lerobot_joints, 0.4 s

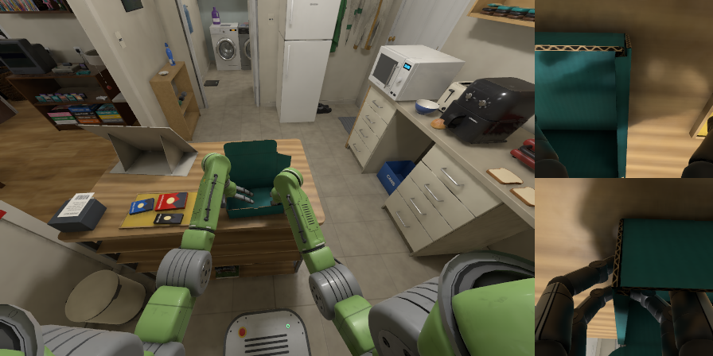R joints -12 -18 68 60 28 -106 -49, 567 -114 884, 38 -1 -93, -6 100 -4, 4, tips 19 -10 144, 18 10 143, -18 8 144, -18 -12 145. L joints -10 -2 69 39 43 -125 -36, 569 116 892, 11 0 -99, 0 100 0, 126, tips 19 101 127, 18 -102 129, -18 -102 129, -18 102 129. Torso joints 705. Base. Head -6 48. Camera 112 -8 1550, 66 -7 -75, -10 -99 0
{"right_j1.pos": -12.4, "right_j2.pos": -18.1, "right_j3.pos": 67.6, "right_j4.pos": 60.0, "right_j5.pos": 28.4, "right_j6.pos": -106.2, "right_j7.pos": -48.7, "right_grip.pos": 3, "right_thumb_x.pos": 18.6, "right_thumb_y.pos": -10.1, "right_thumb_z.pos": 143.8, "right_index_x.pos": 18.4, "right_index_y.pos": 10.3, "right_index_z.pos": 143.4, "right_middle_x.pos": -18.4, "right_middle_y.pos": 8.0, "right_middle_z.pos": 144.2, "right_ring_x.pos": -18.4, "right_ring_y.pos": -11.7, "right_ring_z.pos": 145.0, "left_j1.pos": -10.0, "left_j2.pos": -1.6, "left_j3.pos": 69.2, "left_j4.pos": 38.8, "left_j5.pos": 42.7, "left_j6.pos": -124.8, "left_j7.pos": -36.2, "left_grip.pos": 100, "left_thumb_x.pos": 18.9, "left_thumb_y.pos": 101.1, "left_thumb_z.pos": 127.3, "left_index_x.pos": 18.4, "left_index_y.pos": -101.9, "left_index_z.pos": 129.0, "left_middle_x.pos": -18.4, "left_middle_y.pos": -102.5, "left_middle_z.pos": 128.6, "left_ring_x.pos": -18.4, "left_ring_y.pos": 101.7, "left_ring_z.pos": 128.9, "t1.pos": 704.8, "forward.pos": 0.0, "left.pos": 0.0, "turn_left.pos": 0.0, "pan.pos": -5.7, "tilt.pos": 48.2}

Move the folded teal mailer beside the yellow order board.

{"right_j1.pos": -12.4, "right_j2.pos": -17.9, "right_j3.pos": 67.5, "right_j4.pos": 59.8, "right_j5.pos": 28.5, "right_j6.pos": -106.3, "right_j7.pos": -48.8, "right_grip.pos": 7, "right_thumb_x.pos": 18.6, "right_thumb_y.pos": -12.9, "right_thumb_z.pos": 144.0, "right_index_x.pos": 18.4, "right_index_y.pos": 12.1, "right_index_z.pos": 143.6, "right_middle_x.pos": -18.4, "right_middle_y.pos": 9.8, "right_middle_z.pos": 144.4, "right_ring_x.pos": -18.4, "right_ring_y.pos": -13.2, "right_ring_z.pos": 145.2, "left_j1.pos": -5.9, "left_j2.pos": 1.5, "left_j3.pos": 78.5, "left_j4.pos": 32.7, "left_j5.pos": 52.9, "left_j6.pos": -138.9, "left_j7.pos": -37.7, "left_grip.pos": 100, "left_thumb_x.pos": 18.9, "left_thumb_y.pos": 89.1, "left_thumb_z.pos": 137.3, "left_index_x.pos": 18.4, "left_index_y.pos": -88.2, "left_index_z.pos": 137.5, "left_middle_x.pos": -18.4, "left_middle_y.pos": -87.7, "left_middle_z.pos": 138.2, "left_ring_x.pos": -18.4, "left_ring_y.pos": 86.9, "left_ring_z.pos": 139.0, "t1.pos": 704.6, "forward.pos": 0.0, "left.pos": -0.1, "turn_left.pos": 0.0, "pan.pos": -5.8, "tilt.pos": 48.2}
